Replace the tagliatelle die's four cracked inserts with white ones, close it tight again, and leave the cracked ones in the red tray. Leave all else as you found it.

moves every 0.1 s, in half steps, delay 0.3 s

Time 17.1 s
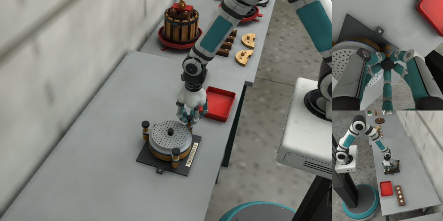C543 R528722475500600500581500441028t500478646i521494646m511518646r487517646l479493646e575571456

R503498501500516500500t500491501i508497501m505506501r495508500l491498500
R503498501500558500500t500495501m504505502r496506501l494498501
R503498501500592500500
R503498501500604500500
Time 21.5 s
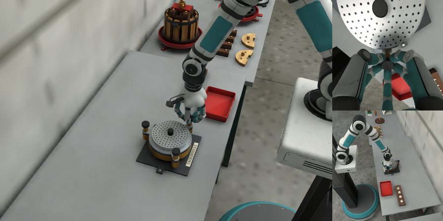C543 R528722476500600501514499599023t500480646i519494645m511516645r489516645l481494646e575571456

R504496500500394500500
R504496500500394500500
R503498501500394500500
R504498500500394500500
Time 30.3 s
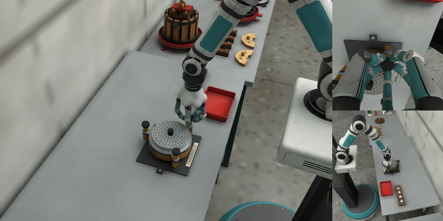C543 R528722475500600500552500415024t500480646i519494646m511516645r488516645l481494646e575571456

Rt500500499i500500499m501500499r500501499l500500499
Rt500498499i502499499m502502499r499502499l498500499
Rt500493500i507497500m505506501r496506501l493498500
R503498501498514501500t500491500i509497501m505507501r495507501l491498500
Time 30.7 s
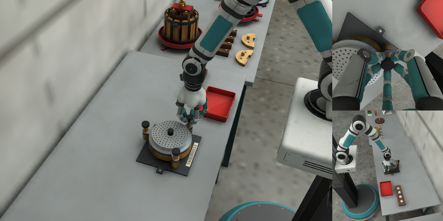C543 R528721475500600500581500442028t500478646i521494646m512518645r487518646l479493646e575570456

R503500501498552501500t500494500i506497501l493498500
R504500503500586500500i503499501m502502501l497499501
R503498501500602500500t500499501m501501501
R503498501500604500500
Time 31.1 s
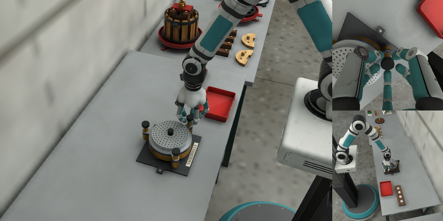C543 R528721475500600499576500435042t500470646i528491646m517523646r483523646l473491646e575571456

R503498501500604500500
R503498501500604500500
R503498501500604500500
R503498501500604500500
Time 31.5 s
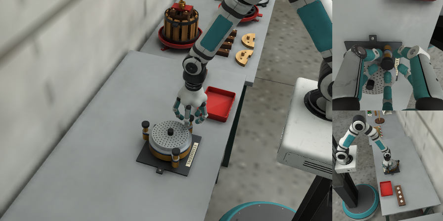C543 R528721476500600500512500401046t500469647i530491647m518525647r482525646l471491647e576570456

R503500501500604500500
R503498501500604500500
R503498501500604500500
R502498499500604500500
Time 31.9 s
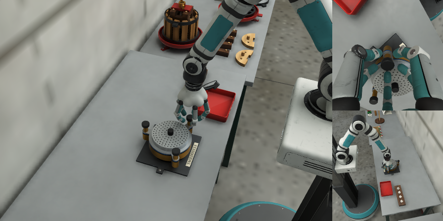C543 R528721476500600500439500421046t500469647i530491647m518525647r482525646l471491647e576570456

R502500499500604500500
R501498502500604500500
R501498502500604500500t500505500i496501500m498497500r502498501l504501500
R503498501500604500500t500508500i493502500m496494500r504495501l508502500
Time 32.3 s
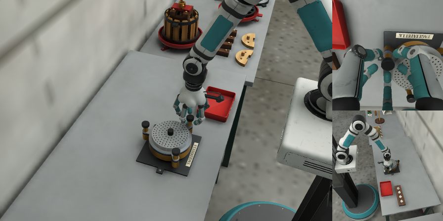C543 R528721475500600500401500486046t500469647i530491647m518525647r482525646l471491647e575570456

R503498501500602500500t500511500i490503500m494492500r505493501l510503500
R504498503500602500500t500506500i495502500m497495500r503495500l506502500
R503498501501588502500t500505499i494502499m496495499r504495499l505502499
R503498501501548502500t500505498i494502497m496495497r504495497l506502497
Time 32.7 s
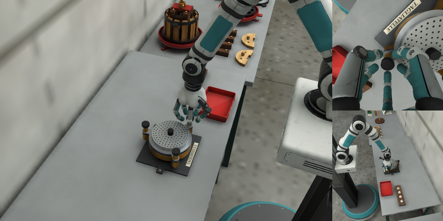C543 R528721475501600500419500559038t500474647i525492647m516522647r484522647l475492647e575571456

R503498501498498501500t500512493i484505491m490487491r510486491l517505490
R503498501498444501500t500516491i479507487m486482487r513482487l522506486
R503496501500410500500t500514492i481506488m488483488r512485489l520506488
R503496501500398500500r512485489
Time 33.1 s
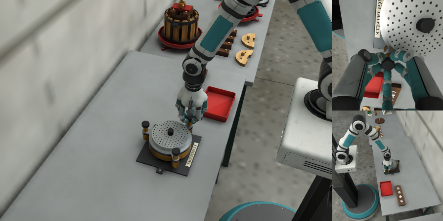C543 R528721475500600501456500590027t500479647i521493647m513518647r487517646l480494647e575571456

R503496501500396500500t500516490i478506486m487480485r514482486l523508485
R503496501500396500500t500518489i475507484m485478483r516480484l525508483
R503496501500396500500t500519488i474507483m484477482r517479483l526509482
R503496501500396500500t500519489
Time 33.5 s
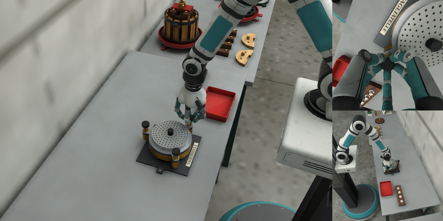C543 R528722475500600500411500546025t500481646i519494645m512517646r487516646l482494646e575571456

R503494501500396500500
R503494501500394500500
R503496501500394500500
R503496501500396500500
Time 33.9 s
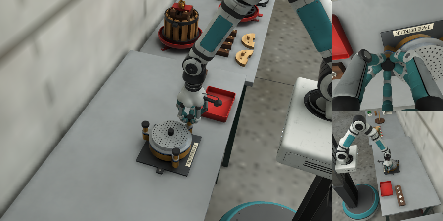C543 R528722476500600500404500471024t500481646i519494645m512517646r487516645l482494646e575571456

R504494500500396500500
R504494500500396500500
R504496500500396500500
R504494500500396500500
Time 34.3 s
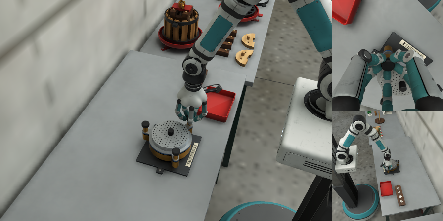C543 R528722476500600500453500412024t500481646i519494645m512517645r487516645l482494646e575571456

R503496501500394500500
R503496501499392498500
R503496501499392498500
R504496500500420500500
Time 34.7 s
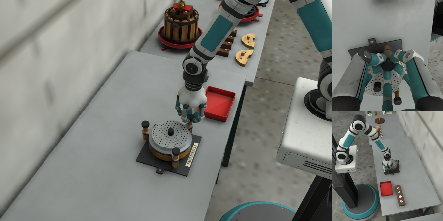C543 R528721476500600500528500404024t500481646i519494645m512517645r488516645l482494646e576570456

R504496500500464500500
hold
Rm485477482r518480483
R503498501500500500500
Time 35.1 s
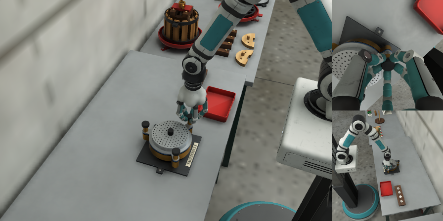C543 R528721476500600500581500441024t500481646i519494645m512517645r488516645l482494646e576570456

R503484501500504500500
R504464500500512500500
R503446505500534500500t500513493i482504490m490483489r512486490l518506489
R500438513500562500500
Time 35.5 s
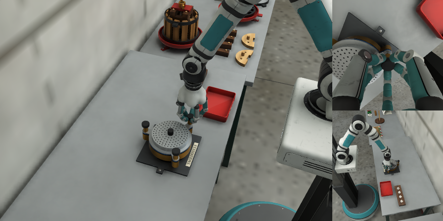C543 R528720475500600500581500441024t500481646i519494645m512517645r488516645l482494645e577569456

R494448532500584500500i481505489m489482488r513485489l520506488
R489468557500596500500t500516491i478507486m487480486r515483487l522507486
R484488574500600500500t500518490i475508484m485478484r516481485l525508484
R484500578500602500500t500519488i474508482m484477482r517480483l526508482
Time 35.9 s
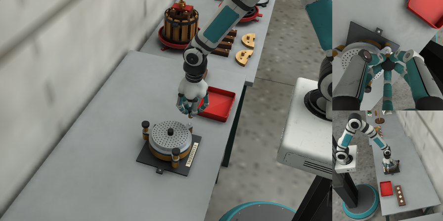C543 R528709477500600500557500418024t500481646i519494646m513516646r488516645l482494646e584564454

R487518570500602500500i474508483
R490538559501602502500t500519489
R494556544501602502500
R495568530500604500500
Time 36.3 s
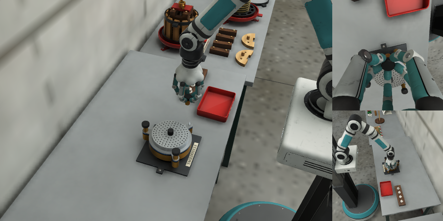C543 R524707493500600500486500401024t500481646i519494645m513516646r488516645l482494645e581568461

R499574516500604500500
R501576506502602499500
R502572504503588501500
R503568501501568502500t500518490i475508484m485478484r515480485l524507484
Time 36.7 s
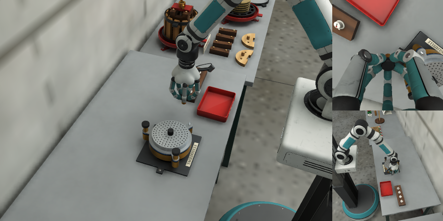C543 R522721501500600499421500438024t500481646i519494645m513516646r489516645l482494645e573578469

R502556499501544502500t500509495i487504493m492489493r508490493l512504493
R502538499t500500499i499500500m500499500r501500500l501500500
R502518499500504500500t500499500i501500500m501500500r500501500l499500500
Rm501500500
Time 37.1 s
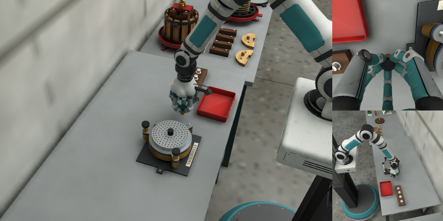C543 R522736502500600500400500493024t500481646i519494646m513516646r488516645l482494645e566587474

R503498501t500500499i500500499m500500499r500500499l500500499
Rt500499499i501500499m500501499r500501499l499500499
Rt500494500i505499500m502504500r497504500l495498500
R502496499t500489500i510497500m506509500r493509500l489496500
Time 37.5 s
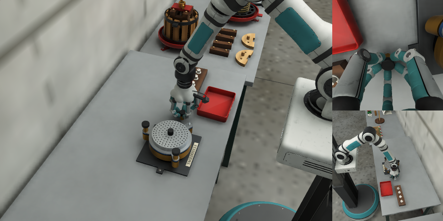C543 R522740502500600500400500497028t500479646i522493646m514518646r487518646l480494646e565589474

R502478499500504500500t500491501i508497501m505508501r494508501l491497501
R503456501500512500500m503504501r497504501
R503436501500542500500r499501501
R502422499500574500500
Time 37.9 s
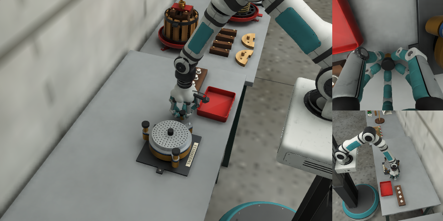C543 R523740501500600500400500497042t500471646i527491646m517523646r483523645l474492646e566588474

R500416500500592500500
R502418499500598500500
R489430488500598500500
R474444475500596500500
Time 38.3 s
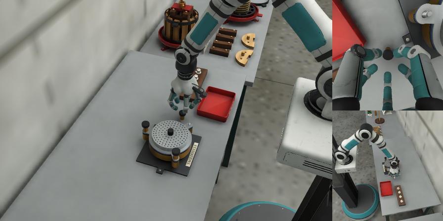C543 R522726502500600501407500535048t500468646i530490646m519526647r481526646l470491646e573578469

R463464463500592500500
R455478458498590501500
R453488452498588501500
R453494452500588500500
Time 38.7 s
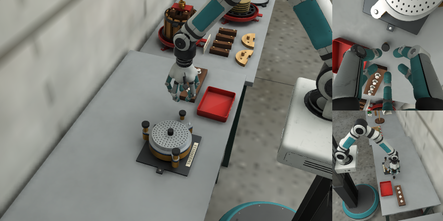C543 R518712498500600501453500588048t500468646i530490646m519526647r481526646l470490646e576572463

R453496452500590500500
R450498452501592502500
R450500452501592502500
R452500451498592501500
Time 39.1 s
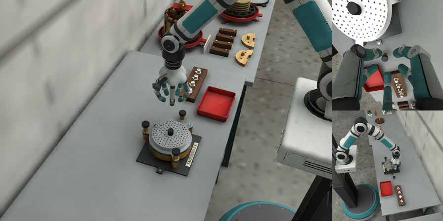C543 R508710488501600500517500599048t500468646i530490646m519526647r481526646l470490646e572574459

R450502452498594501500
R450508452501594502500
R452516451501594502500m499499499
R463530463498578501500t500504500i496501500m497496499r502497500l503501500
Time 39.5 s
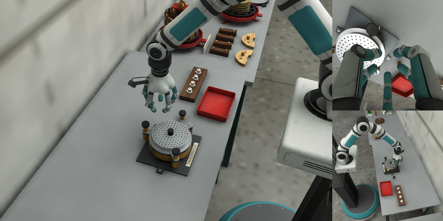C543 R496710477501600500576499565048t500468646i530490646m519526647r481526646l470490646e566578454

R481544481498554501500t500507500i493502500m495494500r504494500l507502500
R495546494501530502500t500510500i490503500m494492500r506492500l510503500
R500536500501512502500t500504500i497501500m498498500r502497500l503501500
R503522501t500507497i490504496m494492496r506491496l509503496
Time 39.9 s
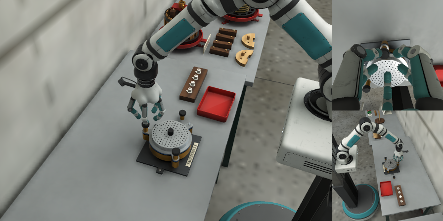C543 R487716468501600500600499510044t500470647i529490647m518524646r482525647l471491646e559584451

Rt500501500i498501500m499499500r501499500l501500500
Rt500502501i496501501m498497501r502497501l503501501
Rt500503499i495501498m497496498r503496498l505501498
Rt500512493i483505490m490486490r511486490l517505490
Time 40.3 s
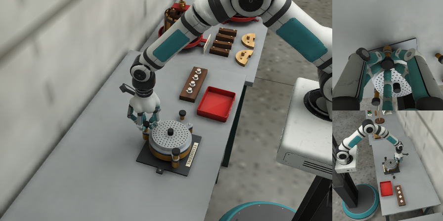C543 R486723468500600500600500501028t500478645i521493645m513517645r487517645l479493645e557588451

R503500501500470500500t500519488i475508482m484479482r516478482l526508482
R503498501500426500500i475509482
R503496501500400500500i476508483m486480484
R503496501500394500500i476507484l524509484
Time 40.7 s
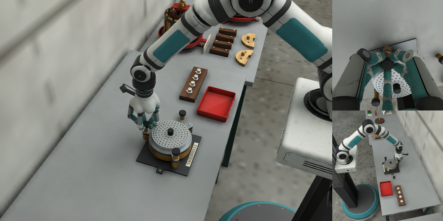C543 R486723468500600500600500503024t500479645i519494646m512516645r488516645l480493645e557588451

R503496501500394500500
R504496500500394500500
R504496500500394500500
R504496500500392500500
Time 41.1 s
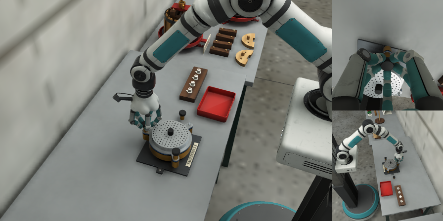C543 R486723468500600500573500568024t500480645i519494645m511516645r488515645l481493645e557588451

R504496500500392500500
R504496500499394498500
R505496502499394498500
R505496502500394500500
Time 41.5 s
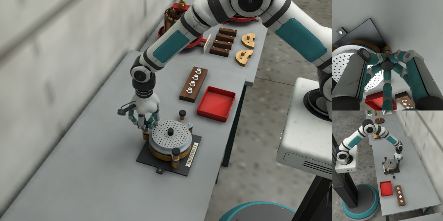C543 R486723468500600501502499600024t500480645i519494645m511516645r488516645l481493645e557587451

R505496502500394500500
R505496502500392500500i476506484m487479484r516480483l523510484
R505496502500392500500
R505496502500394500500
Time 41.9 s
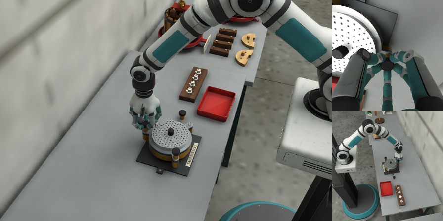C543 R486723467500600501431500572024t500480645i519494645m511516645r488516645l481493645e557587451

R505496502500394500500
R504496503500394500500
R504496503500394500500
R504496503500394500500
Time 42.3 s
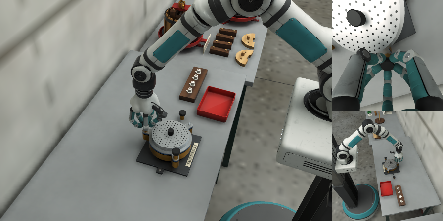C543 R486723467500600500400500501024t500480645i519494645m511516645r488516645l481494645e557587451

R504496503500392500500
R504496503500392500500
R504496503500394500500
R504496503500394500500
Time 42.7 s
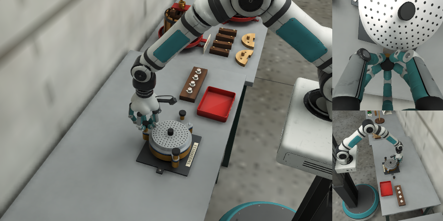C543 R486723467500600500429500430024t500480645i519494645m511516645r488516645l481494645e557587451

R503496501500394500500
R503496501500394500500
R503496501500392500500
R503496501501392502500t500509495i486503492m492488492r509488492l514506492
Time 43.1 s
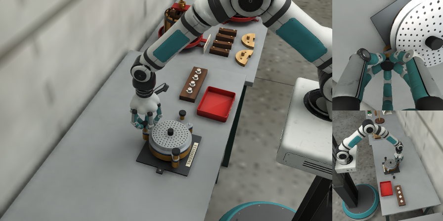C543 R486723467500600500500500400024t500480645i519494645m511516645r488516645l481494645e557587452

R503496501501394502500t500501499i498500499m499499499r501499499l502501499
R503496501500410500500t500499500i501500500m500501500r500501500l499500500
R503496501500450500500
Rt500499500m500500499r500500499
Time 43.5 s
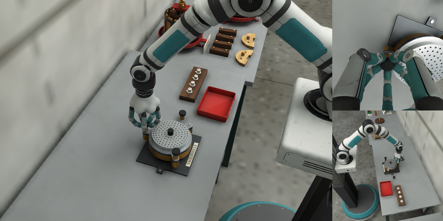C543 R486723467500600500571500430024t500479645i519494645m511516645r488516645l480494645e557587451

Ri500499500m501500500r500500499l499500500
Rt500496500i503498500m503503500r498503500l496499500
Rt500493500i508497500m506507501r495507501l492498500
Rt500493501i508497500m505506501l493498501
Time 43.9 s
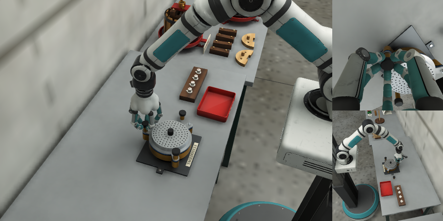C543 R486722467500600500590500456028t500477645i521494646m512518645r487517645l479493645e557587451

R503498501500510500500i506498501
R503498501500548500500
R503498501500586500500
R503498501500604500500m501501500
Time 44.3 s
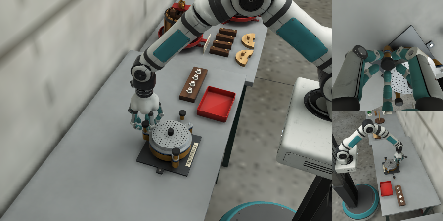C543 R486722467500600500589500455043t500470646i528491646m517523646r483523646l472491646e557587451

R503498501500606500500
R503498501498606501500
R503498501498606501500
R504498503500606500500
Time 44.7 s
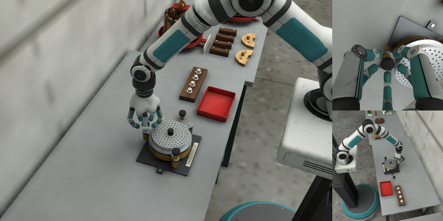C543 R486722467500600500546500411045t500469646i529490647m518525646r482524646l471491646e557587451

R504498503500606500500
R503498501500606500500
R503496501500606500500
R503498501500606500500
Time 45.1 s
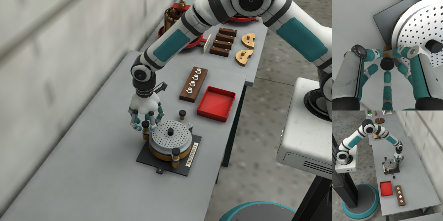C543 R486722467500600500470500405045t500469646i529490647m518525646r482524646l471491646e557587451

R503498501500608500500
R503498501500608500500
R501498502500606500500
R503498501500606500500
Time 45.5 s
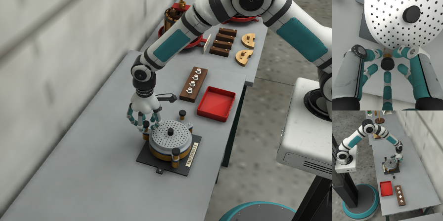C543 R486722467500600500411500455045t500469646i529490647m518525646r482524646l471491646e557587451

R503498501500606500500
R503496501500606500500
R503498501500606500500
R503498501501606502500
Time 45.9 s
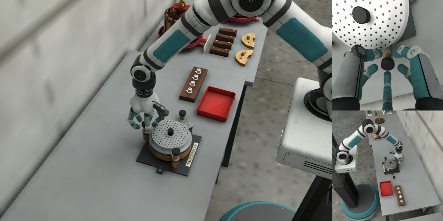C543 R486722467500600500405500532045t500469646i529490647m518525646r482524646l471491646e557587451

R503498501501606502500
R503498501498606501500
R503498501498606501500
R503498501500608500500
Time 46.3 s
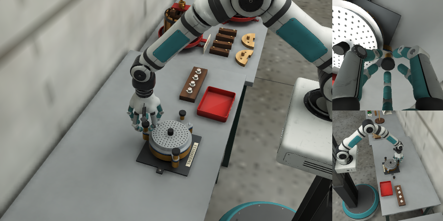C543 R486722467500600501456499590045t500469646i529490647m518525646r482524646l471491646e557587451

R503498501500608500500
R503498501500606500500t500501500i499500500l501500500
R502498504500606500500t500504500i496502500m498497500r503497500l504501500
R501496502500606500500t500508500i492503500m495494500r505494500l507502500
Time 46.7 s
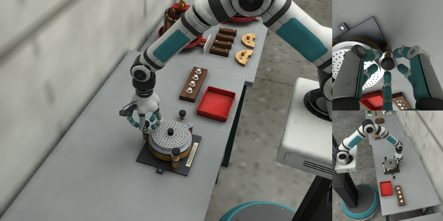C543 R486722467500600500533500594045t500469646i529490647m518525646r482524646l471491646e557587451

R503498501500606500500t500510500i490503500m494492500r506492500l510503500
R503498501501604502500t500502499i496501499m498498499r502498499l503501499
R503498501501574502500t500500501i499500500m500500501r500500501l501500500
R503496501500530500500i498501500m499499500r501499500l500500501
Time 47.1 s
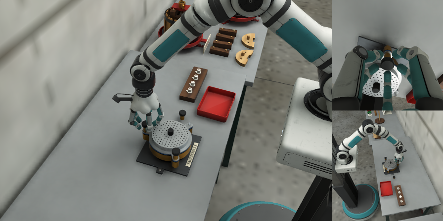C543 R486722468501600500590500543036t500475646i525492647m516522646r485521646l475492647e557587451

R503498501500474500500t500499500i496501500m498497500r502497500l499500500
R503498501500426500500m497496500r503496500
R503498501500400500500t500507497i492502496m496494497r504494497l508503496
R503498501500394500500t500516493i482506489m490486490r511485490l519506490
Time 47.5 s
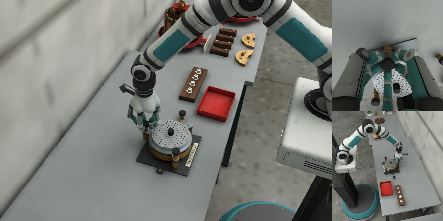C543 R486722467500600500600500504031t500476647i521493647m514519647r487519647l478493647e557587451

R503498501500394500500t500522489i473508481m485478482r517478481l528509483
R503496501500394500500t500520489i472508481l527508483
R503496501500394500500m485478483r516478482
R503496501500394500500
